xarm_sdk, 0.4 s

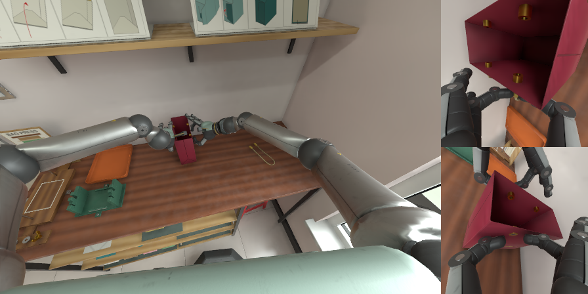R 703 95 171, 28 84 -47, 73 13 67, 27, tips 0 -23 129, 23 100 131, 0 22 131, -23 100 131. L 682 207 173, 70 10 -70, -69 -14 -71, 5, tips 0 15 128, 23 -79 145, 0 -8 130, -23 -79 145. Base. Camera 134 -6 722, 65 -6 -76, -9 -100 0
right.set_servo_cartesian([702.8, 95.2, 171.5, 125.0, -35.2, 139.2])
right.set_gripper_position(180)
right.move_thumb(0.0, -22.8, 128.8)
right.move_index(23.0, 100.3, 131.3)
right.move_middle(0.0, 21.6, 130.6)
right.move_ring(-23.0, 100.3, 131.3)
left.set_servo_cartesian([681.7, 207.5, 173.4, -134.8, -1.6, -79.9])
left.set_gripper_position(35)
left.move_thumb(0.0, 14.7, 127.7)
left.move_index(23.0, -78.7, 144.8)
left.move_middle(0.0, -8.2, 130.4)
left.move_ring(-23.0, -78.7, 144.8)
base.move(0.0, 0.0, 0.0)

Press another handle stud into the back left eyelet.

right.set_servo_cartesian([699.8, 106.4, 171.6, 125.0, -35.2, 139.3])
right.set_gripper_position(186)
right.move_thumb(0.0, -23.1, 129.0)
right.move_index(23.0, 102.9, 128.6)
right.move_middle(0.0, 21.7, 130.6)
right.move_ring(-23.0, 102.9, 128.6)
left.set_servo_cartesian([683.6, 194.4, 174.7, -134.8, -1.6, -79.9])
left.set_gripper_position(0)
left.move_thumb(0.0, -0.8, 117.7)
left.move_index(23.0, -78.3, 145.0)
left.move_middle(0.0, 16.6, 111.5)
left.move_ring(-23.0, -78.3, 145.0)
